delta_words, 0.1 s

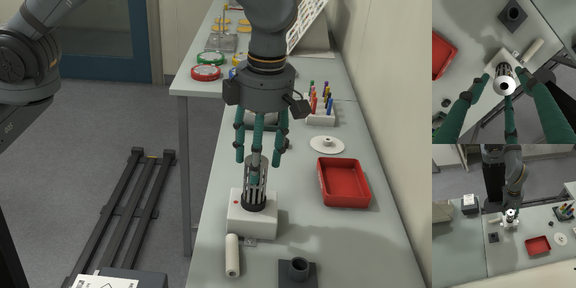R 84 463 645, -1 100 0, -19 0 -98, 66. Base. Camera 613, 1 54 84, 100 -1 0

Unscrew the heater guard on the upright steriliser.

R down 20 tipaway 0 B500500500
